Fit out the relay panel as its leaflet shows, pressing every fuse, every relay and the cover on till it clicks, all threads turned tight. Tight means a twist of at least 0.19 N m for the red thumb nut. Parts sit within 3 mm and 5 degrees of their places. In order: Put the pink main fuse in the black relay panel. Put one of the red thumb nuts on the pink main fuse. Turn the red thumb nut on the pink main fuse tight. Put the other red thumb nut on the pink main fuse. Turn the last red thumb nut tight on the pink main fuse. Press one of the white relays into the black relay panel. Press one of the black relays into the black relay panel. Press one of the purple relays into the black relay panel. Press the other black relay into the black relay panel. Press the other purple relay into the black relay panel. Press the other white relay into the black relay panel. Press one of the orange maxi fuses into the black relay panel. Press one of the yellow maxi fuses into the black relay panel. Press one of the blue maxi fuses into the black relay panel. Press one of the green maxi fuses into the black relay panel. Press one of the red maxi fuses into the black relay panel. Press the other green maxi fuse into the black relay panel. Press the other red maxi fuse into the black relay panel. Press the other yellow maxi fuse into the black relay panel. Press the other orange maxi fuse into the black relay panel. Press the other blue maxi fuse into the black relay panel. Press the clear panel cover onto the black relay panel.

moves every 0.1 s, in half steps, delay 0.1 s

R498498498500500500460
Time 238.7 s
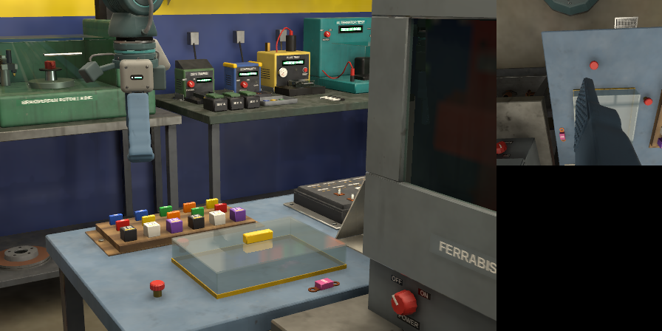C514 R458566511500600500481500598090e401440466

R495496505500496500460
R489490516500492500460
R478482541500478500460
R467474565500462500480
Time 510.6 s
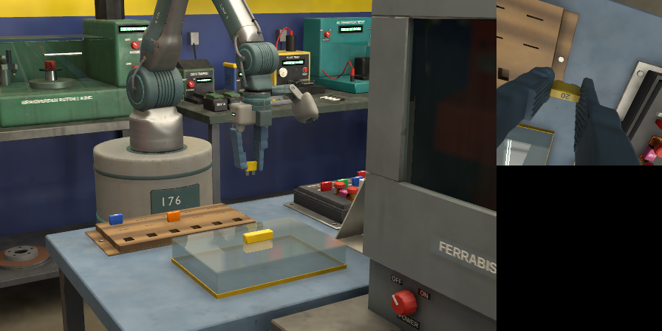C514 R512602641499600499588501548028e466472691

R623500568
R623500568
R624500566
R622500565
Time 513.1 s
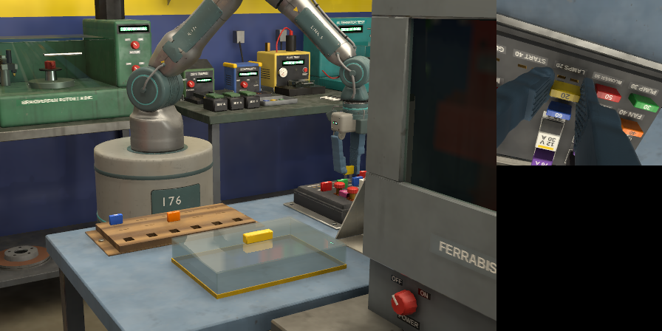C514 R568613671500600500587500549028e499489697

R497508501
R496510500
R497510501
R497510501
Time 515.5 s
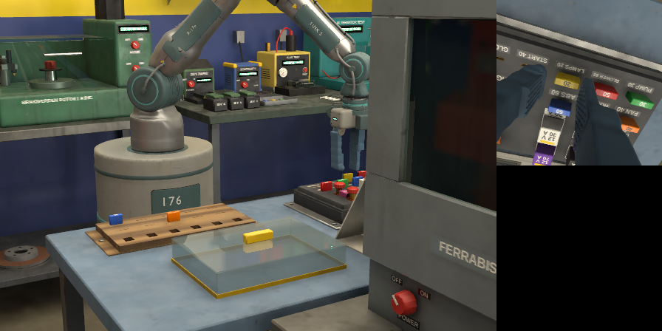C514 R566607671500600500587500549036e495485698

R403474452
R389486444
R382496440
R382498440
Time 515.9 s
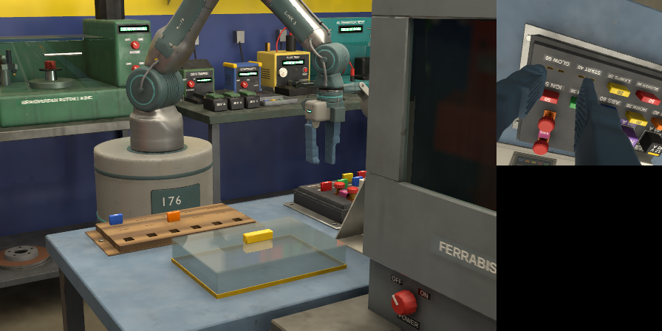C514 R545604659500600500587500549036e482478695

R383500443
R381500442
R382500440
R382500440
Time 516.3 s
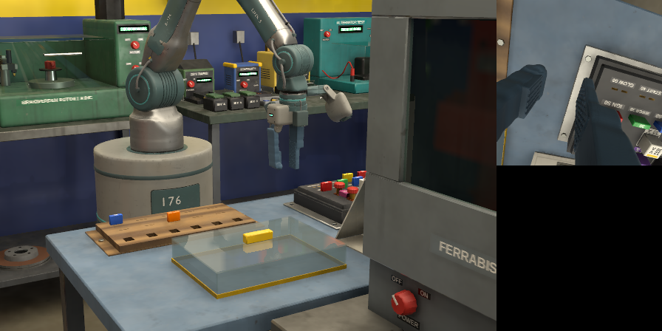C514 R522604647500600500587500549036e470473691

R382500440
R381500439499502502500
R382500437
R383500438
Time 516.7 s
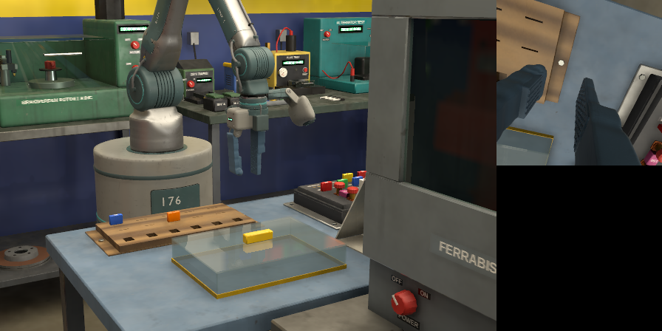C514 R499605635501600500588499548036e460471687

R383500438
R383504438
R387514440499500502500
R395526445
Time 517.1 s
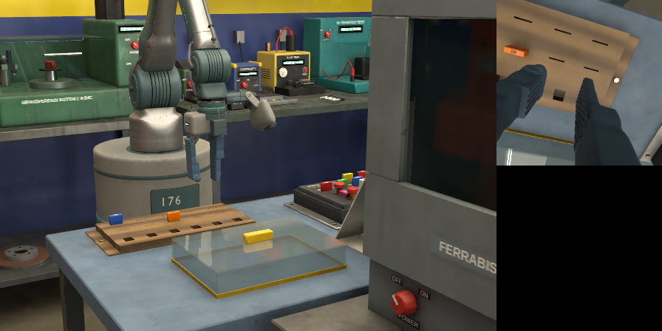C514 R476606623501600501588499548036e451471682

R419542456
R445552471
R473548487
R489532496
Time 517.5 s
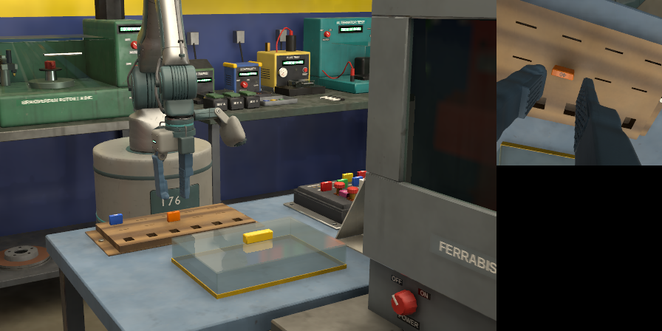C514 R463615616501600501588499548036e448476672

R497514501
R499504502
hold
hold
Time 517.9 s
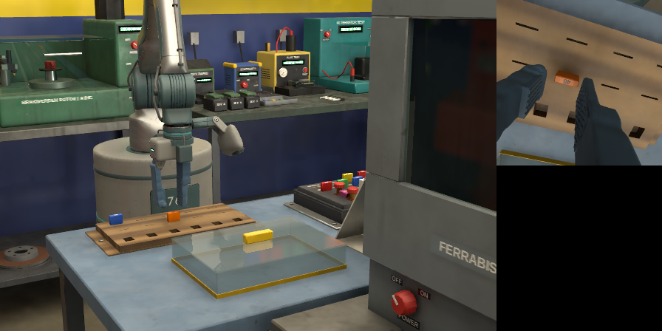C514 R463618616500600500588500548036e448477670

hold
hold
hold
R502498504
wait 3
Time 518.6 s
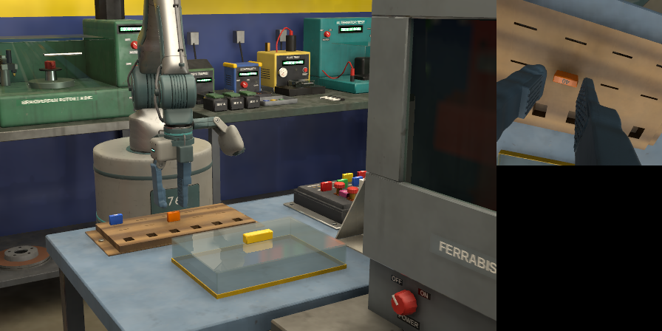C514 R463618616500600500588500548036e448477670

R501502503
R500510504
R498524503
R499534502
R499532502
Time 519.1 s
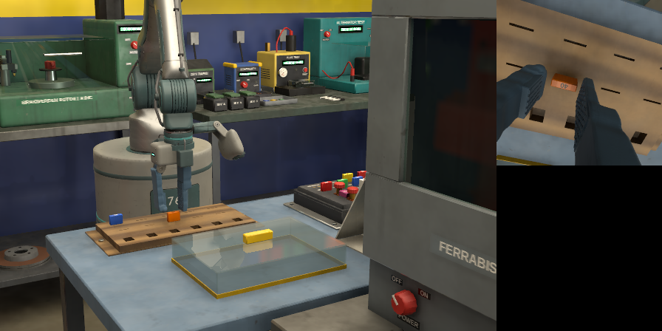C514 R463622616500600500588500548036e449479667

R499522502500500500464
R497508501
R499502502
hold
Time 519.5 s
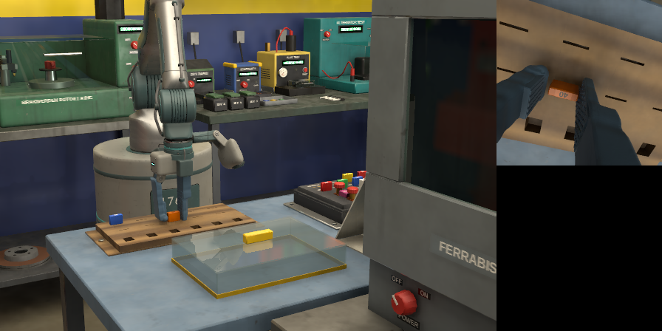C514 R463625616500600500587500548028e449481665

hold
hold
R501494503
R501472503
R502444504
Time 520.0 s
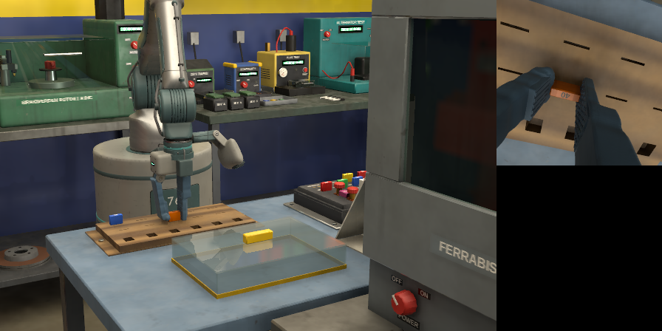C514 R463624616500600500587500548028e449480666

R509418508
R522406515
R555412529
R589430546
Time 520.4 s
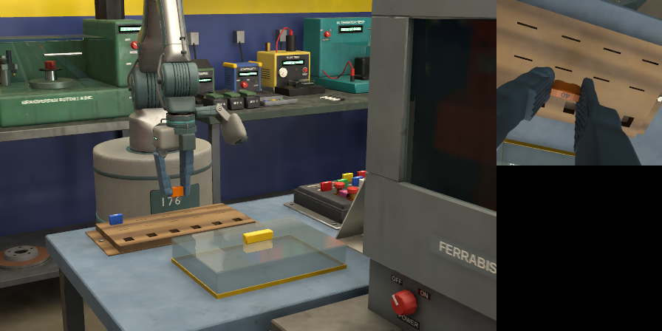C514 R468607619500600500588500548028e448472679

R613460560
R622484565
R625498567
R625500567
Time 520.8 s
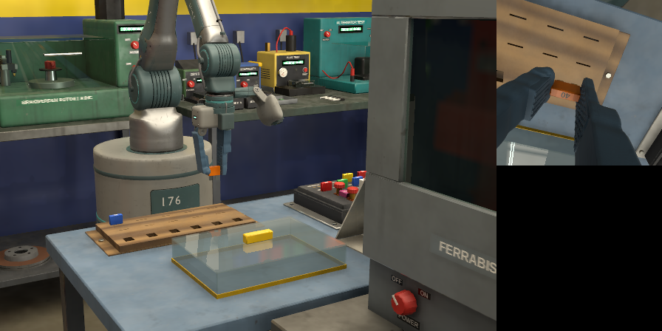C514 R491602631499600500588501548028e456470687

R624500569
R625500567
R625500567
R625500567
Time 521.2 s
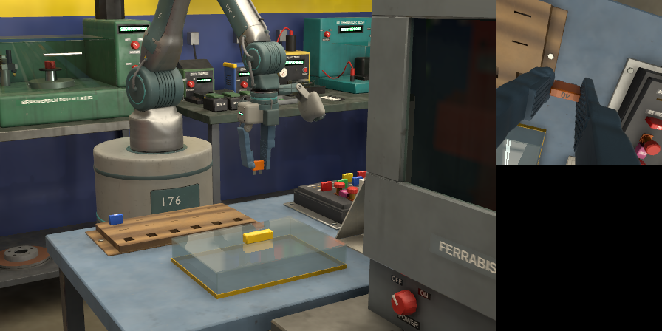C514 R517602644499600500588501548028e467472691

R624500566
R624500566
R622506565
R618512563
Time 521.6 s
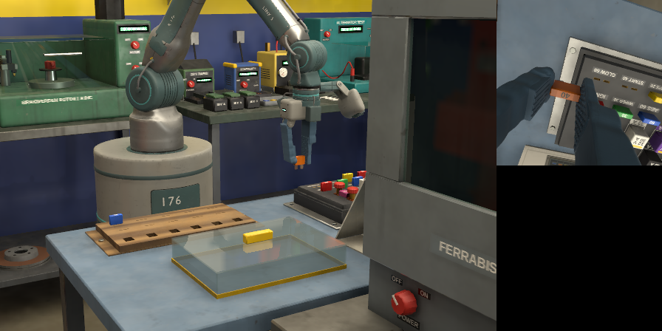C514 R542602657499600500588501548028e480477694

R597530553
R572544539
R538546522
R516534509
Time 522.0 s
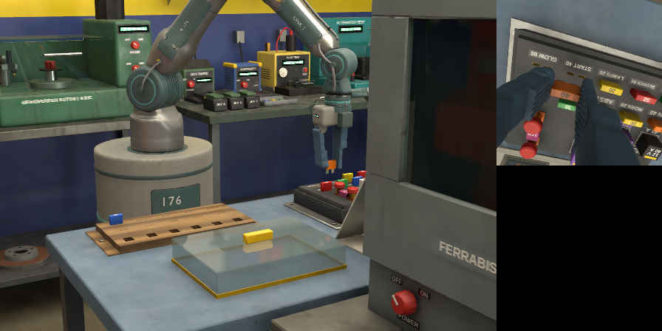C514 R557609665499600500587501548028e492484695

R501518503
hold
hold
hold
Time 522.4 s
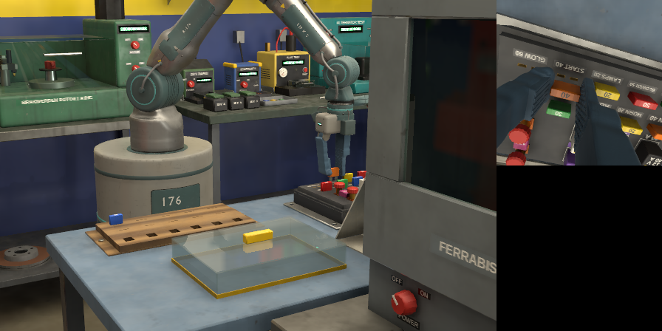C514 R558612665500600500588500548028e493485694

hold
hold
R496498500
hold
R496496500
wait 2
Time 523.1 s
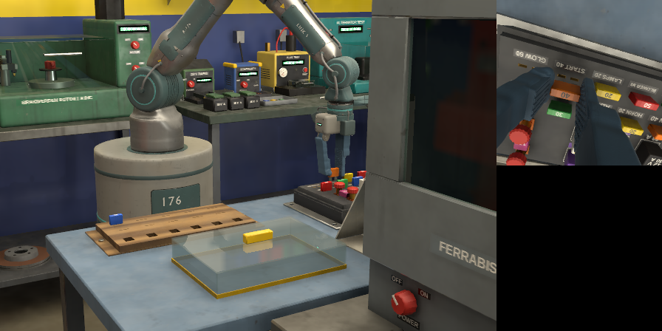C514 R558612665500600500588500548028e493485694

hold
R496500502
R496502502
R495504504
R496506502
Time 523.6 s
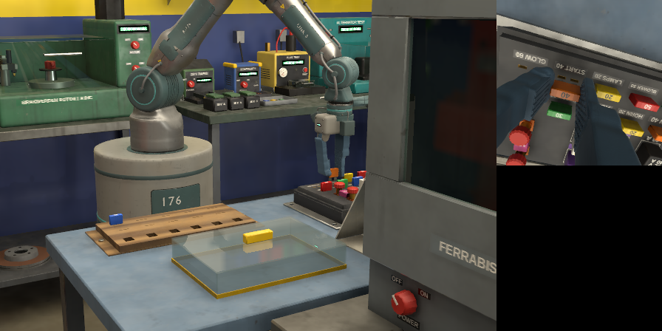C514 R557613665500600500588500548028e493485694

R497508501498498499500
R497510501
R497510501
R497510501
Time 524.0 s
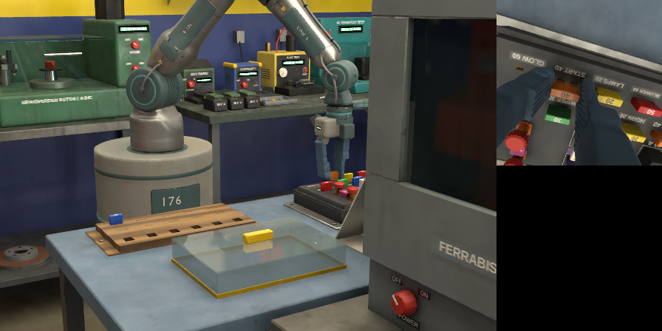C514 R557615665500600500587500549028e494486694

R497510501
R497512501500500500500
R497514501
R497518501
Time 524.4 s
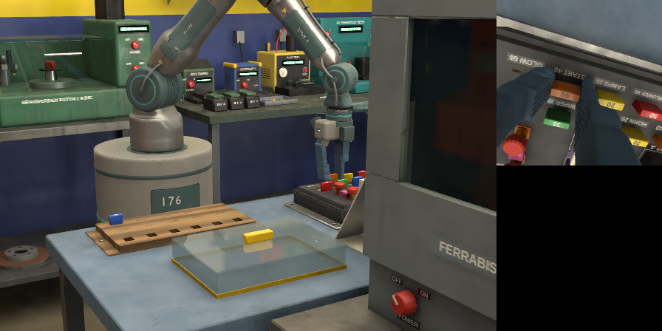C514 R557616665500600499587501549028e495487694

R497520501
R497522501
R497518501
hold
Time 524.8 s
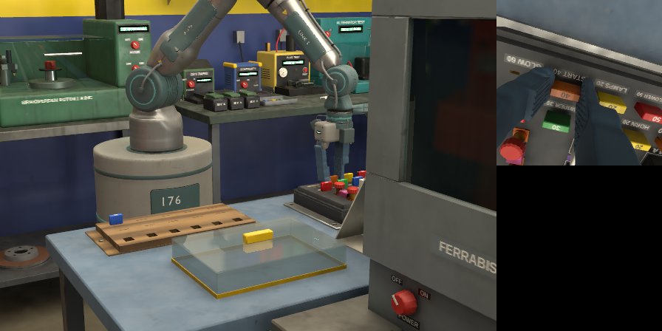C514 R557617665500600499587501549028e496487694

hold
R497508501500500500500
R497500501500500500510
R496498502498500499508
hold
R495496501
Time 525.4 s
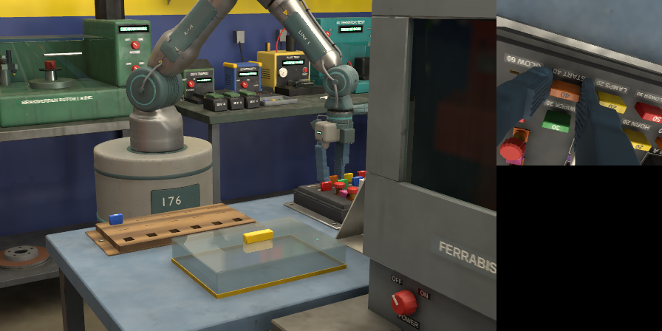C514 R557618665500600499587501549038e495487694

R496494500
R497488501
R499478502
R499456502
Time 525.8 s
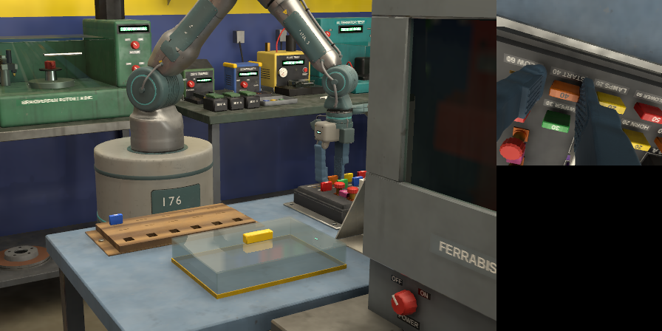C514 R557617665500600499587501549036e494486694

R494436499
R462436485
R426452472
R396474457
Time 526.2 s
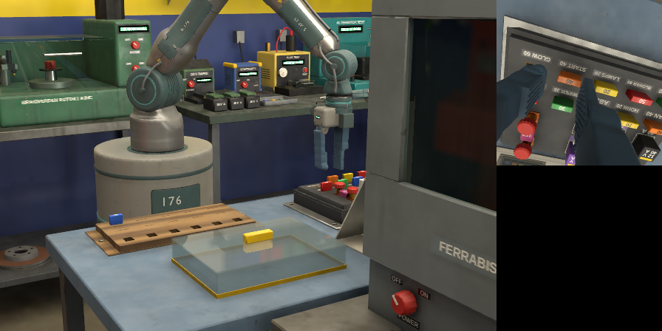C514 R553606664500600499587501549036e486479696

R383486452
R376496448
R375498449
R373500448
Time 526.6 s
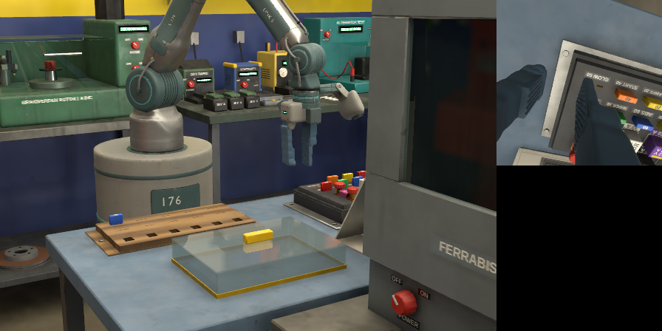C514 R530604654501600499587500549036e472473694

R373500448501500503500
R374500447
R374500447
R373500448
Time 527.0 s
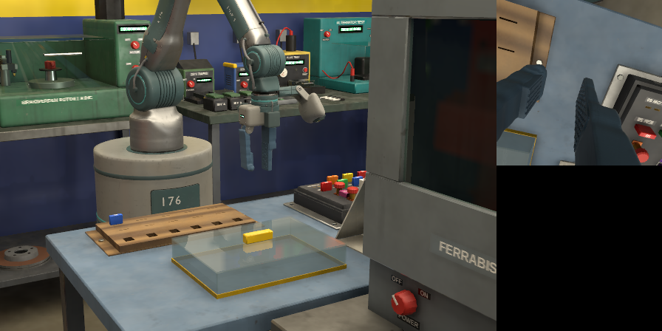C514 R505604643501600500587500549036e460470691

R376500448
R376500448
R374500447499500502500
R373500448
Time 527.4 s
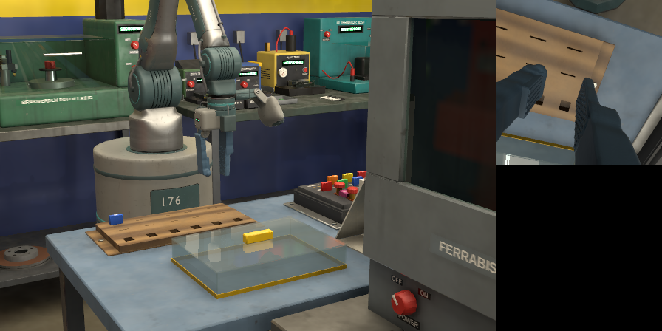C514 R480604632501600500587500549036e450469688

R374500447
R377502446
R376504448
R377512449
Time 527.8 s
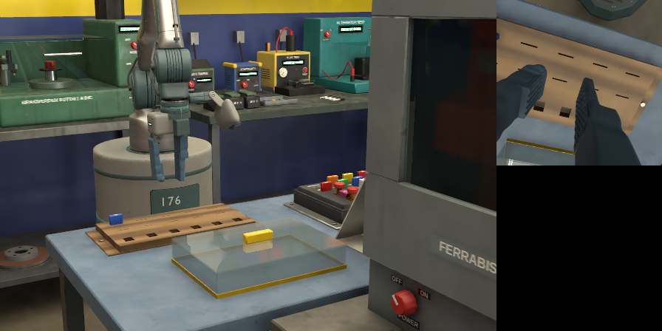C514 R455605622501600500587499549036e441470683

R384524453
R409542462
R437552473
R467548486
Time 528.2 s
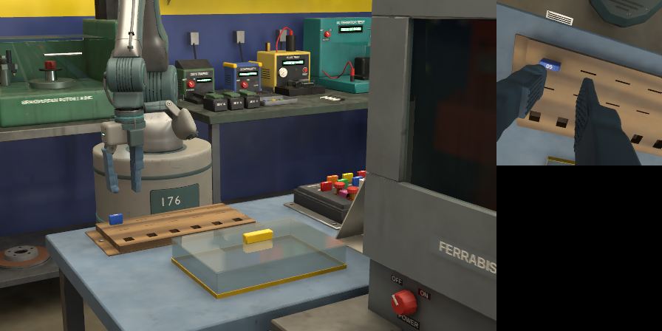C514 R434611613501600500587499549036e433475672

R487534495
R497516501499500502500
hold
R501498503
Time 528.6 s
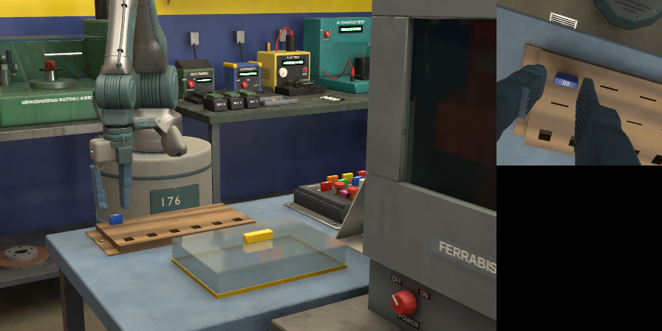C514 R431617611500600500587500549036e432477668

hold
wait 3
R502498504
hold
R502498504
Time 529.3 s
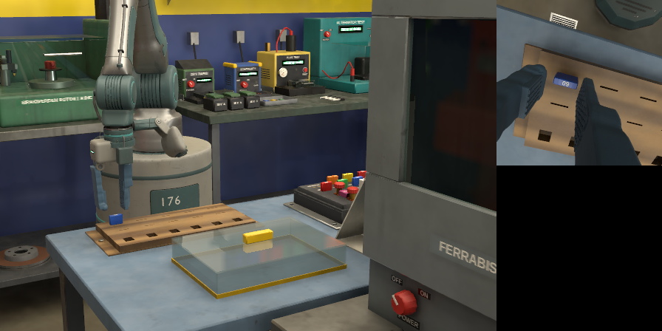C514 R431618611500600500587500549036e433477668

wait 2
R502500501
R501502498
R501504498
R502508501
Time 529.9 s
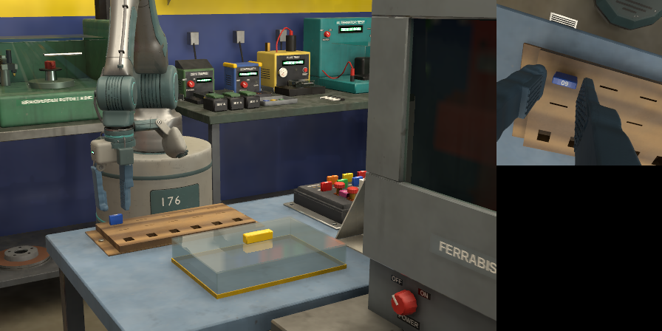C514 R431618611500600500587500549036e433478667

R501520503
R501532503
R499532502
R499522502500500500464
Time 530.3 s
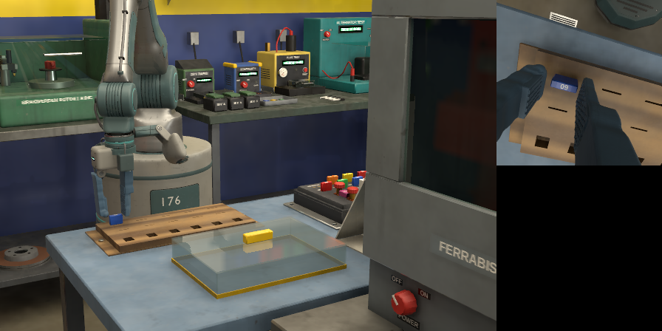C514 R431623611500600500587500549036e432480663

R498510503
hold
hold
R501492503
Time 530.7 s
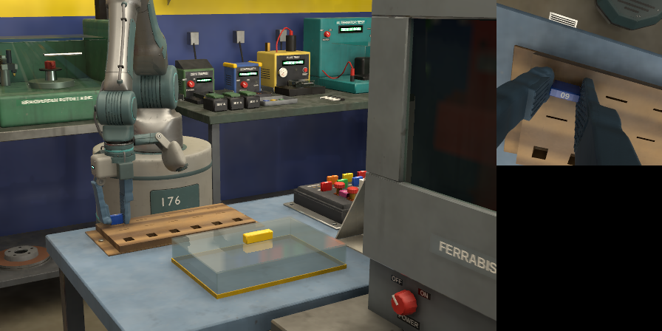C514 R431626611500600500587500549028e432481662

R502470501
R503444502
R510422506
R523412513
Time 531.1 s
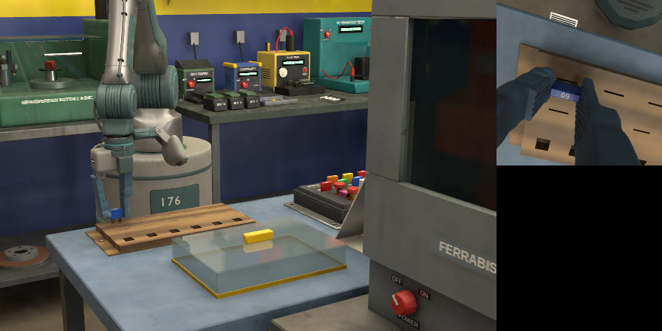C514 R431619611500600500587500549028e433477669

R553416523
R583430536
R608456545
R619478549
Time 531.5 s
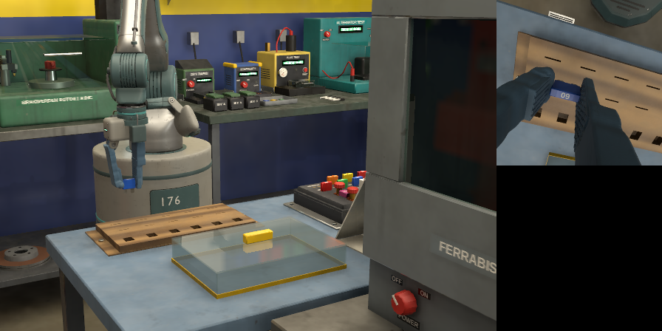C514 R444603616499600499587501549028e439470683

R623494551
R623498551
R623498554
R623500554
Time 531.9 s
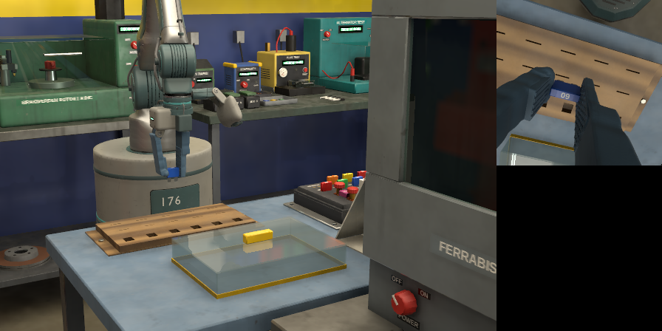C514 R468602626499600499587501549028e448468688

R624500552
R623500551
R623500551
R623500551
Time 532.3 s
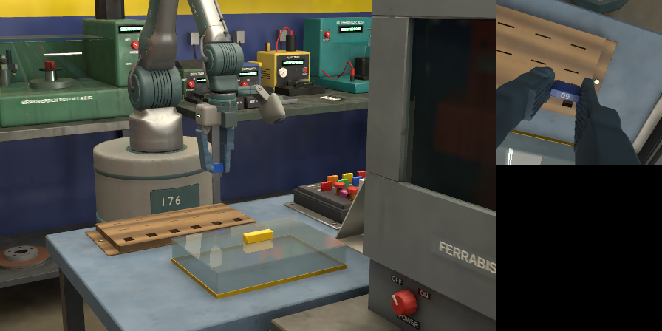C514 R492602636499600499587501549028e457469691

R623500551
R623500551
R623500551
R623500551
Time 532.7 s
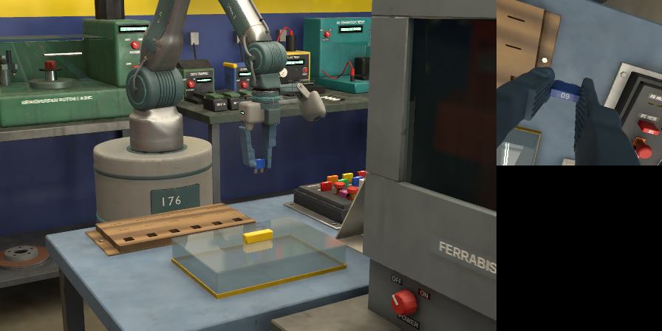C514 R517602646499600499587501549028e468472693

R621506550501500498500
R613516548
R591534538
R567544529
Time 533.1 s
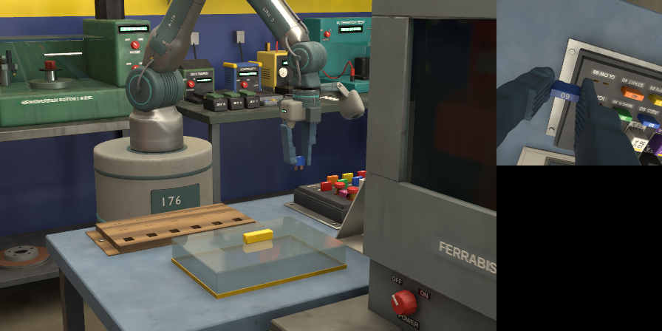C514 R541604656498600500587502549028e482478694

R535542515
R515530506
R502516501
hold
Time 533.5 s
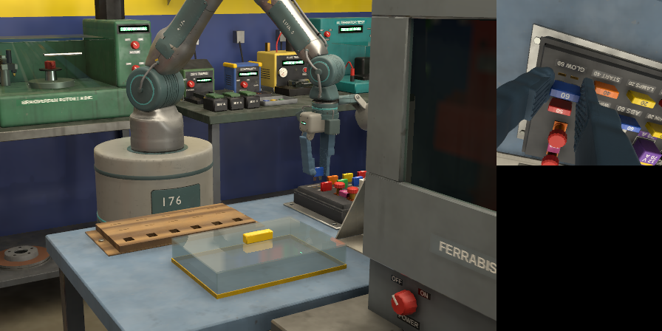C514 R548612659499600500587500549028e488482692

hold
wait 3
R496498500
hold
R496496500
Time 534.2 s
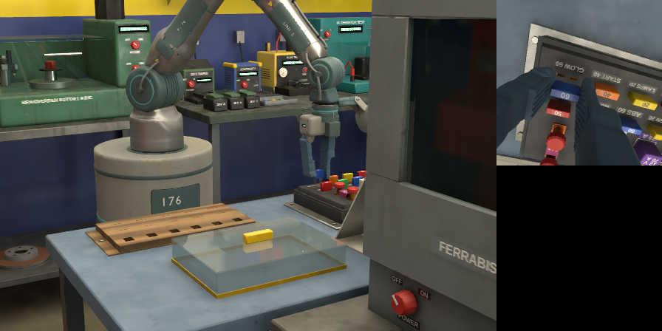C514 R547612659500600500587500549028e488482692

R496496500
hold
hold
R496498502
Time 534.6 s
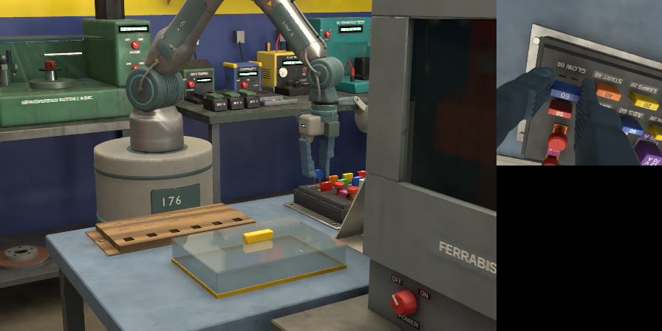C514 R547612659500600500587500549028e487482692

R495502504
R495504504
R496508502
R497508501
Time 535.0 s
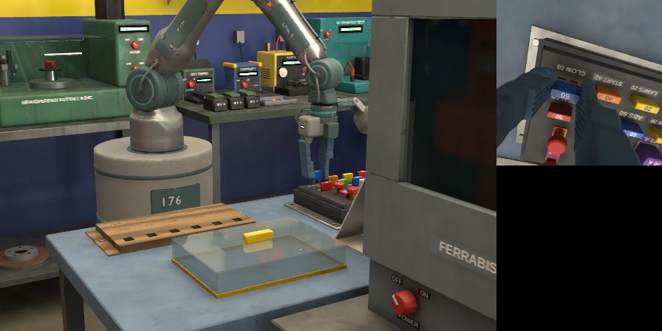C514 R547613659500600500587500549028e488482692

R497510501
R497510501
R497510501
R496510502
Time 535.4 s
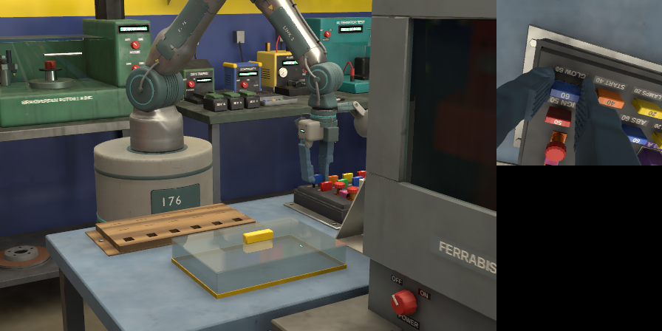C514 R547616659500600500587500549028e489483691

R496512502
R497514501
R497516501
R497518501
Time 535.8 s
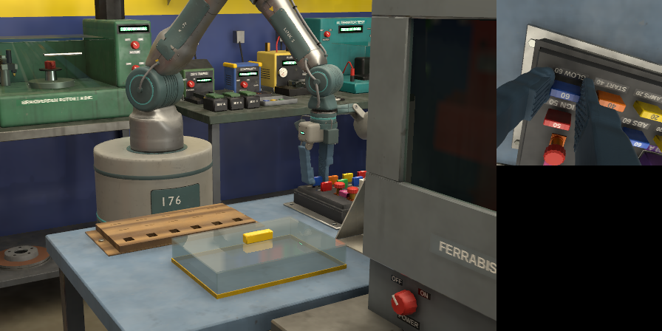C514 R547617659499600500587501549028e490484691

R496520502
R496516502
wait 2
R496508502
R496498502500500500510
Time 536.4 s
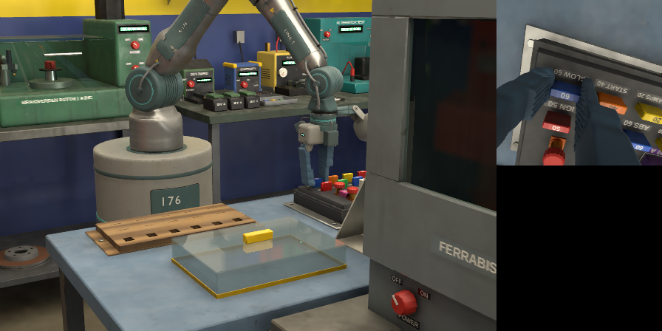C514 R547618659500600499587501549028e490484691

R496498502500500500508
hold
R495496501
hold
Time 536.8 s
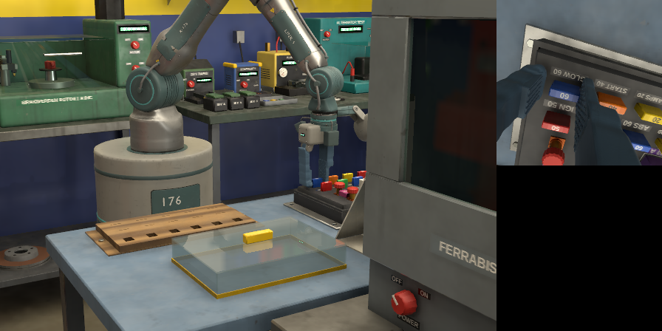C514 R547618659499600500587501549036e490484691

R497490501
R499478502
R499454502
R496434495498502499510
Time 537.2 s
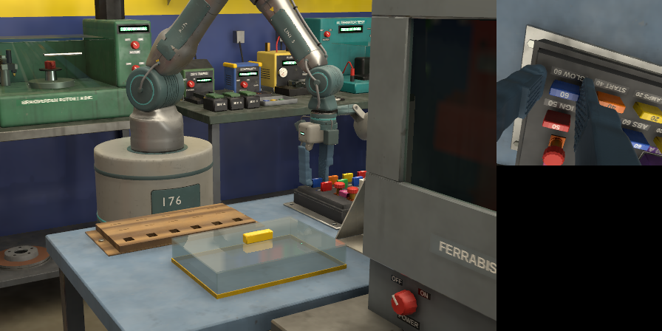C514 R547615660499600500587501549036e488482692

R478434469
R458448437500506500500
R441468406502520501500
R432482392502538501500
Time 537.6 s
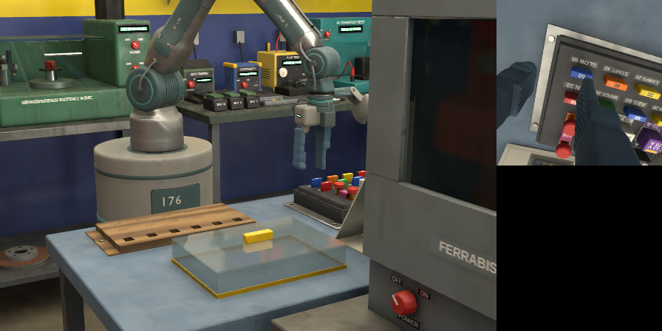C514 R542604651500600499589500546046e480478690

R433492384500552500500
R443494378498562499500
R458496372497568501500
R477496367497572501500
